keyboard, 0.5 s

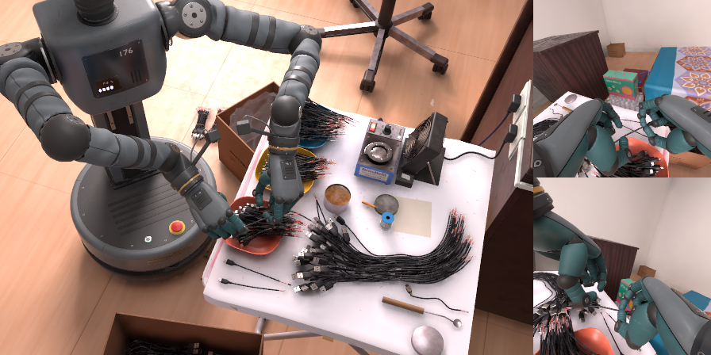R -25 1093 609, 59 79 -16, 33 -42 -84, 0, tips 18 39 107, 20 52 109, 6 45 64, -10 41 58, -21 41 53. L 13 1069 639, -40 90 -18, -43 0 91, 7, tips 17 -31 107, 18 -63 107, 6 -44 74, -10 -40 66, -22 -39 60. Camera 1218, 2 83 56, 100 -2 0

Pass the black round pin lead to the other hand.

L> a13 f26 s11 q1 j1
